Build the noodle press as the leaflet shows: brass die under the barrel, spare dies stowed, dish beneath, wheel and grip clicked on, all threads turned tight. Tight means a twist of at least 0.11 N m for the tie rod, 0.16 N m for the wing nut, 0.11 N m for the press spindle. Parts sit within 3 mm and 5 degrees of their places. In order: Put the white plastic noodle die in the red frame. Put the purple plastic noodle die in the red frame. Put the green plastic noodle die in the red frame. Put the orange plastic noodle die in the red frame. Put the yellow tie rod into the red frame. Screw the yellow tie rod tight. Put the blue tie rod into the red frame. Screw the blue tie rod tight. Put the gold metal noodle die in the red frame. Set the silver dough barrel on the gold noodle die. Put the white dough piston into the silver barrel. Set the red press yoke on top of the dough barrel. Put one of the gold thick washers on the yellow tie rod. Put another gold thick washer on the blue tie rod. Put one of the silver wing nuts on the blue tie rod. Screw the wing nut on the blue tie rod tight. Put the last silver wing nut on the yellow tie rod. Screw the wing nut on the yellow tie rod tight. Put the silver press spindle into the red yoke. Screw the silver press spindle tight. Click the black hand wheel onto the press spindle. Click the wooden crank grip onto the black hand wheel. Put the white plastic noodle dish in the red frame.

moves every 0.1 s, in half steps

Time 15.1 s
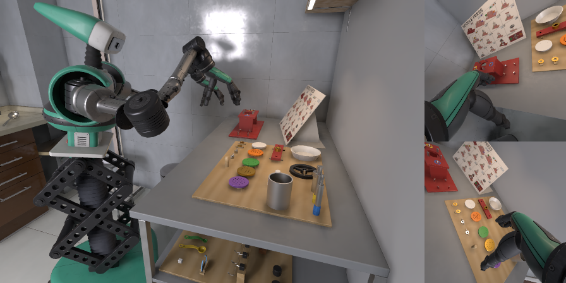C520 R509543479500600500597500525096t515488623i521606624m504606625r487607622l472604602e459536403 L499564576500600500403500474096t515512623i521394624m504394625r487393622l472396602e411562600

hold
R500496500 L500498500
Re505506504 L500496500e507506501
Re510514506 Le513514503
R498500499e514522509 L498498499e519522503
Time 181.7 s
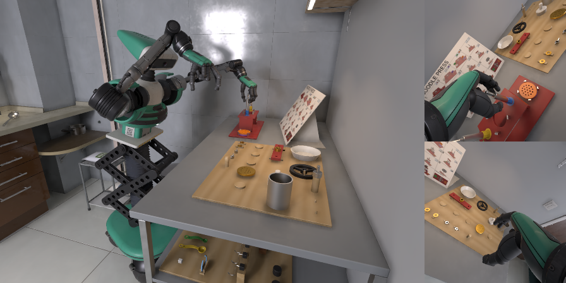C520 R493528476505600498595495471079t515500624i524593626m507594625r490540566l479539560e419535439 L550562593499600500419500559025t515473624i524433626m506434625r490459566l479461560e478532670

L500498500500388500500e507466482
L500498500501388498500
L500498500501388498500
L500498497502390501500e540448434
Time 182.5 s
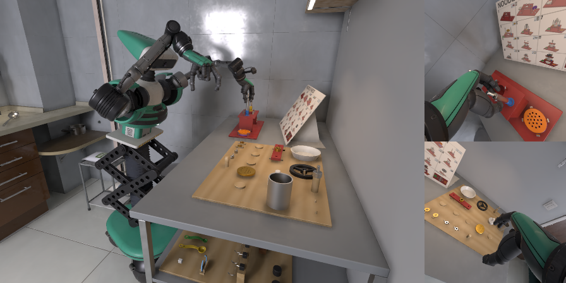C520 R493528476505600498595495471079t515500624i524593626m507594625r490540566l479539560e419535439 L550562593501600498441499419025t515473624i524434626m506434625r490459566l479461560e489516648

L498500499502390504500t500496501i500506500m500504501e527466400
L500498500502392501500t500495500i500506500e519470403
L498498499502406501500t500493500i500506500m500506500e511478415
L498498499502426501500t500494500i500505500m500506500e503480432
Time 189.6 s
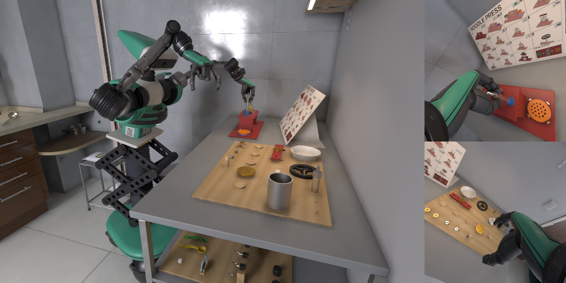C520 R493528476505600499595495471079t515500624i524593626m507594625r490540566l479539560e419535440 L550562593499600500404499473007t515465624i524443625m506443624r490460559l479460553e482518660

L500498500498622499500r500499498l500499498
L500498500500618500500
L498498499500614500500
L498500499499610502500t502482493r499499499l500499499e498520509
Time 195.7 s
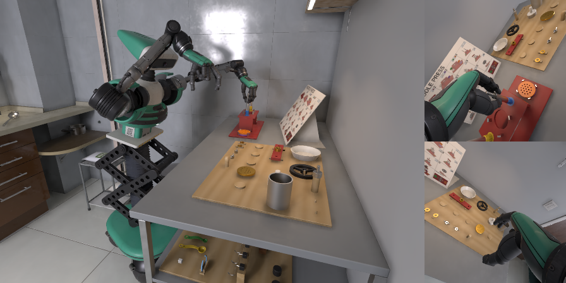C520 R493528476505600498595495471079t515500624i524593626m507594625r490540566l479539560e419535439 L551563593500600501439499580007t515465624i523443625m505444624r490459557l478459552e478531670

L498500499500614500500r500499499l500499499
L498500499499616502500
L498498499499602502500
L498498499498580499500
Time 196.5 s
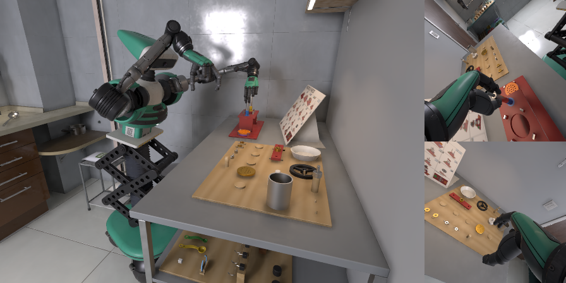C520 R493528476505600498595495471079t515500624i524593626m507594625r490540566l479539560e419535439 L551562593500600499524501597007t515466624i524443625m505444625r490457556l478458551e490532657

Lt500487496i499506498r500499500
Lt500495498i499503499m500502499
Lt501500500i499500500m500500499r500501500
Lt500501500i500499500m500499500
Lt500501500i500498500m500498500
Lt500501500i500497500m500498500
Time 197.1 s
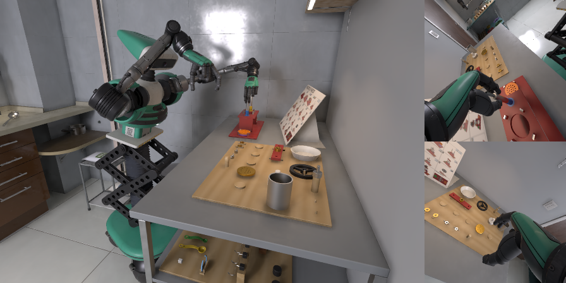C520 R493528476505600498595495471079t515500624i524593626m507594625r490540566l479539560e419535439 L551562592500600499524501597012t515468624i524441625m505442625r490458556l478458551e490532657

Lt500504500i500495500m500495500r500500501l500500501
Lt500506500i500493500m500491500r500500503l500501501
Lt500504500r500501503l501502505
Lr500501506l500501503
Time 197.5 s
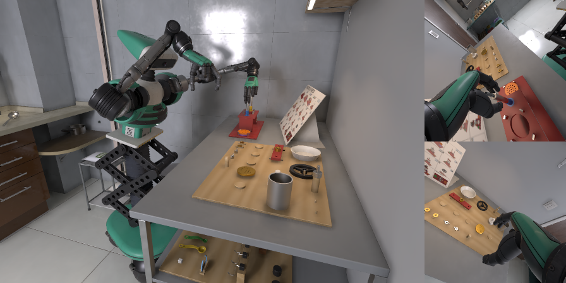C520 R493528476505600498595495471079t515500624i524593626m507594625r490540566l479539560e419535439 L550562592500600499524501597025t515473624i524434625m505434625r490459559l478460554e490532657

Lm501499500l501501505
L500500500500480500500l501501504
L500500500500454500500r500500502l501501504
L499498502500426500500r500500502l500500502e455498551
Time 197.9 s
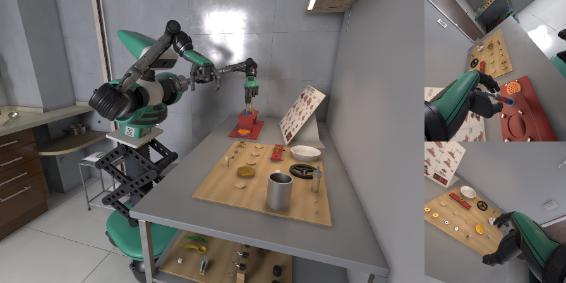C520 R493528476505600499595495471079t515500624i524593626m507594625r490540566l479539560e419535439 L551563592500600500503500600025t515474624i524433625m506433625r490459564l479461559e488533660

L499498502500404500500r500500502
L497498500500392500500
L498498499500390500500
L498498499498390499500r500500501
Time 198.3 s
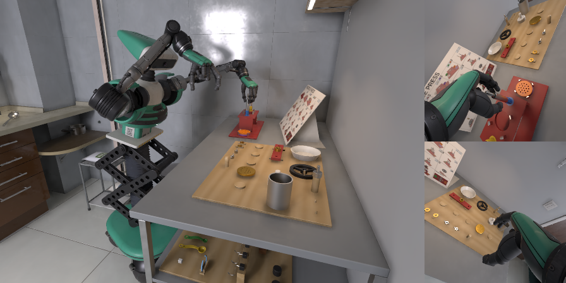C520 R493528476505600498595495471079t515500624i524593626m507594625r490540566l479539560e419535439 L550562593499600500433499575025t515474624i524433625m506433625r490459565l479461560e479533669

L498498499500390497500m500500501e490482502
L500500500501390498500
L501498498501390498500e520456467
L501500498500390500500
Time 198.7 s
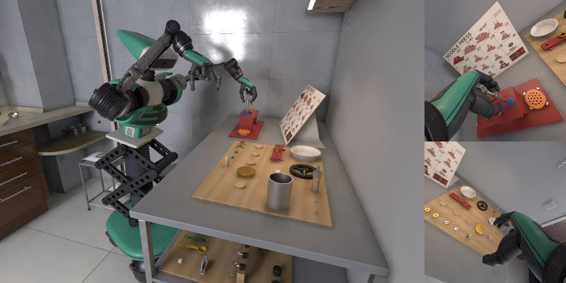C520 R493528476505600498595495471079t515500624i524593626m507594625r490540566l479539560e419535439 L550563593500600499400500506025t515474624i524433625m506433626r490459566l479461560e479528668

L501498498500388500500e538444433
L500500500503388500500
L500498500503388500500
L498498499502390501500e543464405
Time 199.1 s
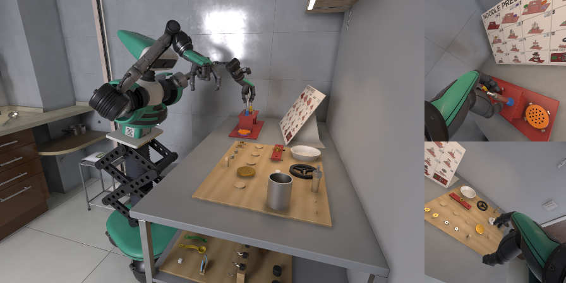C520 R493528476505600498595495471079t515500624i524593626m507594625r490540566l479539560e419535440 L550562592501600499425499433025t515474624i524433625m506433626r490459566l479461560e487518653

L498500499503390503500t500499500i500501500m500502500e535462399
L498500499503390503500t500496500i500504500m500506500e526462397
L498500499502390501500e520472402
L500498500502404501500t500496500i500504500m500506499e513480417
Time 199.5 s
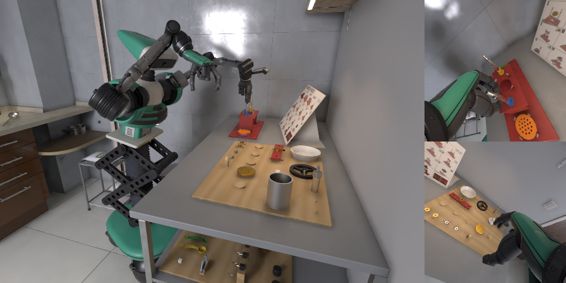C520 R493528476505600498595495471079t515500624i524593626m507594625r490540566l479539560e419535440 L550563592500600500493500400017t515470624i524437625m506439626r490459566l479461560e493511634

L500498500502424501500t500496500i500504500m500506499e505484431
L500496500500456500500i500504500m500504500e496482458
L497500500t500496500i500504500m500499500
L499498502500518500500t500498500i500504500m500499500
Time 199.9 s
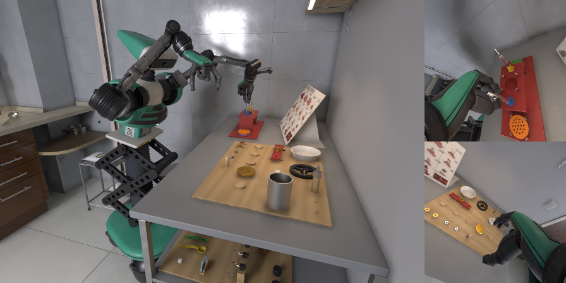C520 R493528476505600498595495471079t515500624i524593626m507594625r490540566l479539560e419535439 L550562592500600500519500402011t515467624i524441626m507441625r490459566l479461560e493508624

L500500500500546500500t501495498i499502499m500504498r500500499
L499500502499580502500t501488496i499505497m499507497r500500497l500500497
L499500502500608500500t502482493i498508496m499510496l501500497
L499498502500622500500t501481493i498509496r500500497
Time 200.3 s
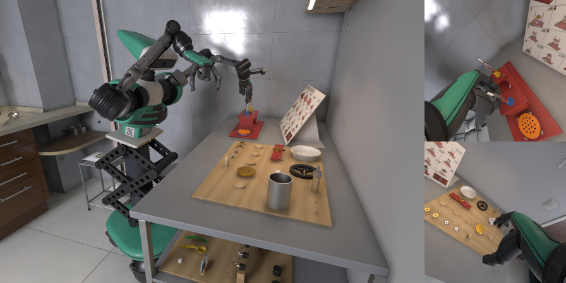C520 R493528476505600499595495471079t515500624i524593626m507594625r490540566l479539560e419535439 L550563592500600500459500409008t516465623i523442624m506443624r490459563l479461557e489507635

L498498499500626500500i498509497r500500497l501499498e473542616
L500498500500626500500l500500498e477574621
L500498500498626499500m500509496r500500497l500500498
L500498500498624499500t500483493l500500498
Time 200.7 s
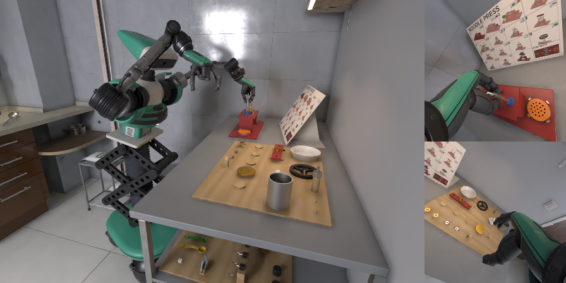C520 R493528476505600498595495471079t515500624i524593626m507594625r490540566l479539560e419535439 L550563593499600500403499475008t516465624i523442625m506443625r491459560l479460554e484518658

L500500500498624499500t500482493r500500497l500499498
L500500500498620499500e467554555
L498500499498614499500t498487496i499507498m500506498r499499498l500499498
L500500497500610500500t496489496m500504498
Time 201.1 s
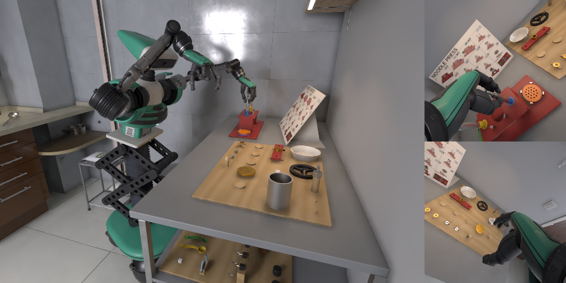C520 R493528476505600498595495471079t515500624i524593626m507594625r490540566l479539560e419535439 L551563593500600500417500555007t519464624i523440625m506446624r490459557l479459552e477529670

L498500496500610500500t494488496i499508497
L498498496500612500500t494485494i499510496m500503498r500499499l500499499
L497498495500616500500t494483493i498512495
L497498495500614500500t497483493r500498499
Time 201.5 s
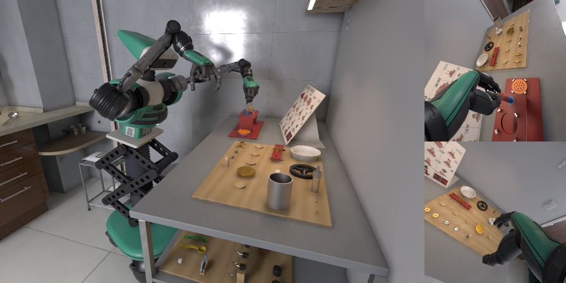C520 R494528476505600498595495471079t515500624i524593626m507594625r490540566l479539560e419535439 L551563593500600500481500598003t513463623i524440625m505450622r490458556l478458551e482532666

L495498493499598502500t501483494i497514495
L494498495499572502500i498515495m500499501
L491498498502540501500
Lt506483494m500500501
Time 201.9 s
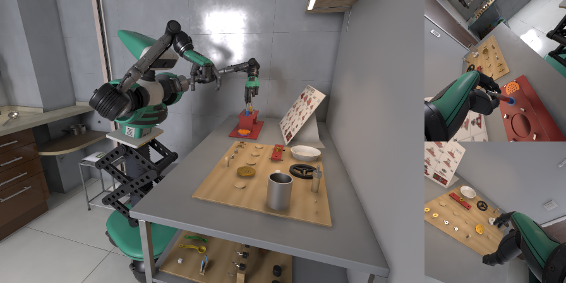C520 R494528476505600498595495471079t515500624i524593626m507594625r490540566l479539560e419535439 L551563592501600499523501597002t510462623i524442625m505449623r490457556l478458551e490533657

L493498499502504501500
hold
Lt507484494
Lt505489497i498509497
Lt501497499i499503499
Lt500501500i500499500m500499500
Lt500501500i500499500m500498500
Lt501501500i500498500m500497500
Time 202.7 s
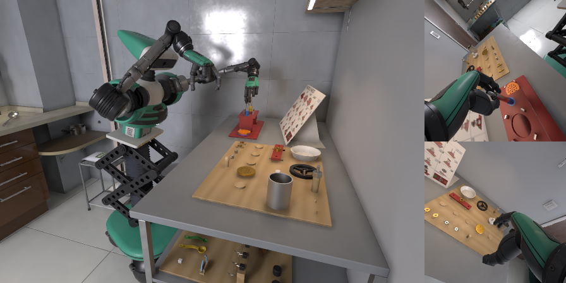C520 R493528476505600498595495471079t515500624i524593626m507594625r490540566l479539560e419535439 L551563592501600498524501597006t509465623i524440625m505449623r490457556l478458551e491533657

Lt501502500i500497500m500496501
Lt502506500i500494500m500490501r500501502l500501501
Lt504510501i500493500m500484502r500502504l500502504
Lt505509501m501485501r500503505l501503504
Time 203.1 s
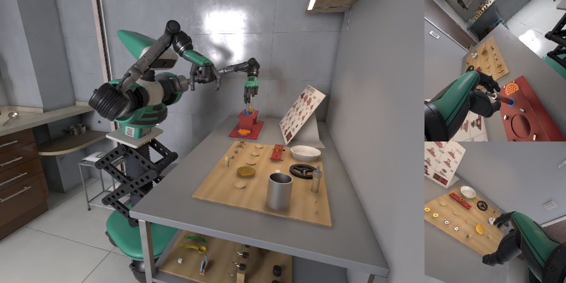C520 R493528476505600498595495471079t515500624i524593626m507594625r490540566l479539560e419535439 L551562592500600499524501597020t511471624i524434625m505438624r490458558l478459552e491532657

L499500502t503503501m501494501r500501506l501501505
L499500502502496501500
L500500500502478504500i499500500r500500504l500500503
L502498501502456510500e485496518
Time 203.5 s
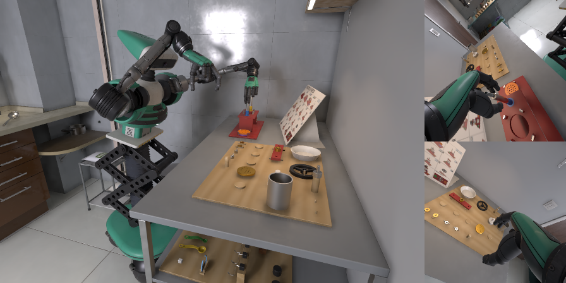C520 R493528476505600498595495471079t515500624i524593626m507594625r490540566l479539560e419535439 L551563592499600500518500598028t514475624i524432625m506432625r490459564l479461558e490533658

L503498503499432520500l500500502
L505498504496414530500r500500501
L506502505488404539500t501500500e470506535
L506502508478402544500e462510542
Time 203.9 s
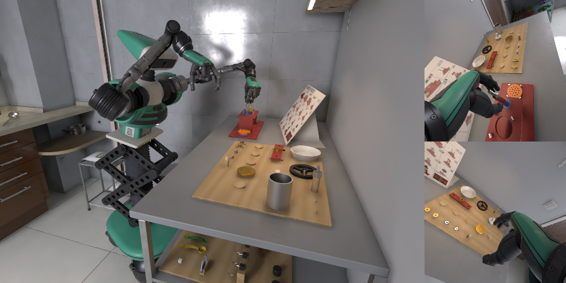C520 R493528476505600499595495471079t515500624i524593626m507594625r490540566l479539560e419535439 L551563593480598491462501593028t515474625i523432625m506432625r490460566l478461559e485533664

L504502511466404547500e452522551
L500504513458408543500e442534556
L497504513459424533500e442534551
L495504509468446523500t500496500i500503500m500503500
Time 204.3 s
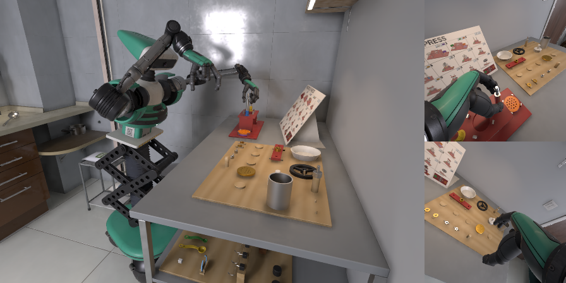C520 R493528476505600498595495471079t515500624i524593626m507594625r490540566l479539560e419535439 L551563593471582451414500552028t515474625i523432625m506432625r490460566l478461560e474539675

L497500503481472510500t500495500i500505500m500505500
Lt500495500i500505500m500505500
Lt500495500i500505500m500505500
Lt500495500i500505500m500505500
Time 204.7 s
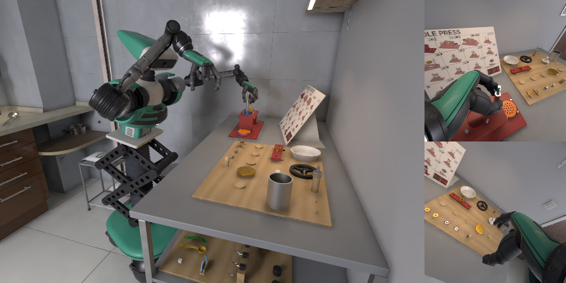C520 R493528476505600498595495471079t515500624i524593626m507594625r490540566l479539560e419535439 L551563593474576441409500540016t515469625i523438625m506438625r490460566l478461560e471541677

Lt500495500i500505500m500505500
Lt500499500i500501500m500501500
Lt500493497i500503498m500503498r500500499l501500499
Lt501486495i499506498m499506497r500500497l501500497
Lt501483494i499507497m499508496
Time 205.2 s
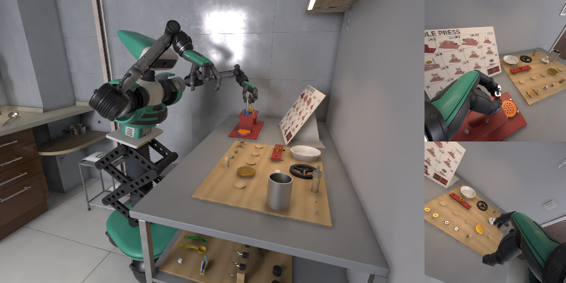C520 R493528476505600498595495471079t515500624i524593626m507594625r490540566l479539560e419535439 L551563593474576441409500541010t516465624i524441625m506440625r490460565l479461558e471541677

Lr500500497l501500497
Li499507498m500508497r500500497
Lr500500497l500500498
Lr500500497l500500498
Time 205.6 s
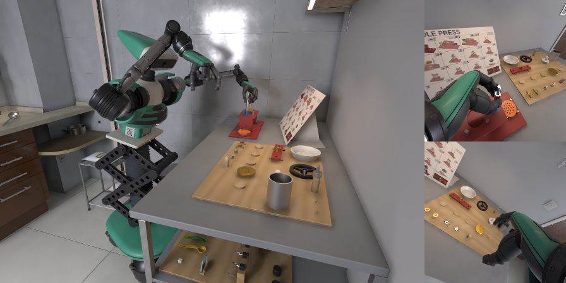C520 R493528476505600498595495471079t515500624i524593626m507594625r490540566l479539560e419535439 L551563593474576441409500541009t515465624i524442625m506440625r490460560l479461554e471541677

Ll500500498
Lt502478491i498510496m499511495r500499498l500499498
L503498503t505464481i496517492m499518490
L505498504t506457474i496522489m499522487r500499498l500499499
L505498504500502500500t506456473i496522489l500499499
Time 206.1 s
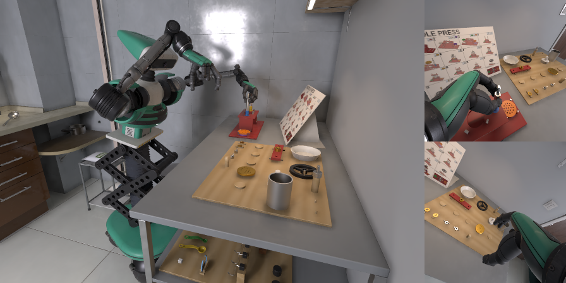C520 R493528476505600499595495471079t515500624i524593626m507594625r490540566l479539560e419535439 L551563593474576441409500541008t515464624i521442625m506441624r490459558l479459552e471541677

Lr499499498l500499499
L506500505500502500500l500499499
L506500505500504500500r500499499
L507500504502514501500
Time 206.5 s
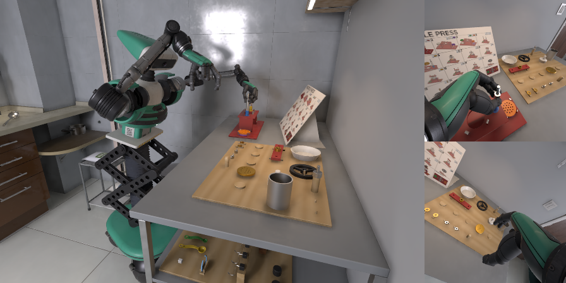C520 R493528476505600499595495471079t515500624i524593626m507594625r490540566l479539560e419535439 L551563593472577442410500544007t515464624i525444624m505441624r490458556l478458551e472540676

L507500504502528501500
L509500502500542500500
L510500501500554500500
L508498499499560502500
